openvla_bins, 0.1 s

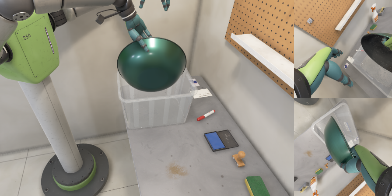R -3 -193 824, 58 82 -1, 0 2 100, 0, tips 13 43 123, 23 55 126, 5 54 126, -12 53 122, -26 55 109. L 30 -416 934, 0 75 66, -97 -16 18, 96, tips 15 12 123, 21 -106 124, 4 -106 125, -13 -107 122, -28 -104 102. Camera 881, 0 -75 -66

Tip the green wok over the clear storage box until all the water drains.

129 128 128 128 128 128 0 129 127 129 128 128 128 128 128 128 128 128 128 128 129 129 128 128 128 128 128 128 255 128 128 128 128 128 128 128 128 128 128 128 128 128 128 128
